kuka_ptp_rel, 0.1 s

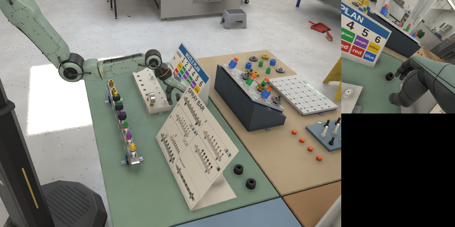R joints 48 22 79 -5 -66 8, 514 -483 113, -2 1 -100, 57 -82 -2, 54, tips 20 20 149, 31 92 150, 9 92 150, -13 48 80. Torso joints 823. Base. Camera -505 -1129 977, 66 44 -61, 58 -82 3

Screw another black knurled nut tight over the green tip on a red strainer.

PTP_REL {A1 0.10, A2 2.47, A3 -5.13, A4 0.44, A5 2.78, A6 -0.54}
GRIP(54.0)
